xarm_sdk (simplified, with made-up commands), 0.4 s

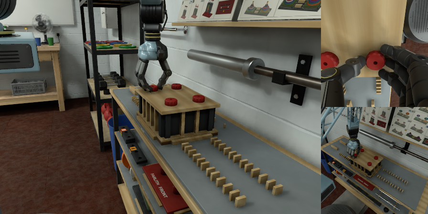R 593 46 157, 1 2 -100, -98 20 -1, 38, tips 0 -30 176, 30 20 176, 0 32 178, -30 21 176. Camera 180 -800 389, 44 83 -33, 89 -47 1
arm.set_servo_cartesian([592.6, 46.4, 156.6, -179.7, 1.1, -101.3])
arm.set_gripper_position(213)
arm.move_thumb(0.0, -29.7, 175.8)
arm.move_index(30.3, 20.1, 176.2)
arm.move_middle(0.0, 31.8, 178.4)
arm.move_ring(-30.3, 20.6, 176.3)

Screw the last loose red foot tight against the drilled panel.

arm.set_servo_cartesian([590.5, 47.5, 157.0, -180.1, 1.2, -148.6])
arm.set_gripper_position(130)
arm.move_thumb(0.0, -21.7, 173.8)
arm.move_index(30.3, 23.0, 177.3)
arm.move_middle(0.0, 22.0, 176.3)
arm.move_ring(-30.3, 23.6, 177.3)
